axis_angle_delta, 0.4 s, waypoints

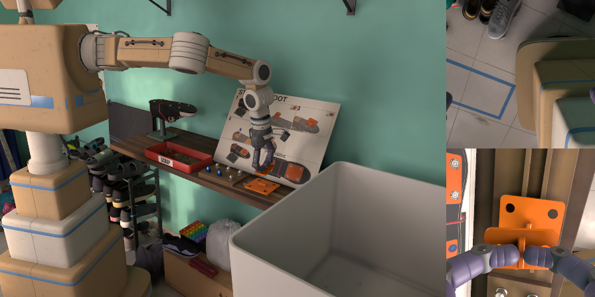R 85 -734 828, 13 -10 -99, -93 34 -15, 2, tips 0 -9 129, 0 9 130. L 272 218 727, 0 0 -100, 0 -100 0, 126, tips 0 75 146, 0 -74 147. Base. Camera -911 -860 1269, 91 24 -35, 25 -97 0

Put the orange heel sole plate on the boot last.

right position: 7.7 14.4 -0.1; rotation: 0.94 -0.28 -0.21 5.1; gripper: 0.0; thumb: 0.0 0.3 -0.2; index: 0.0 -0.3 -0.2
left position: 0.0 0.0 0.0; rotation: -0.96 0.18 -0.21 0.1
base: 0.0 0.0 0.0
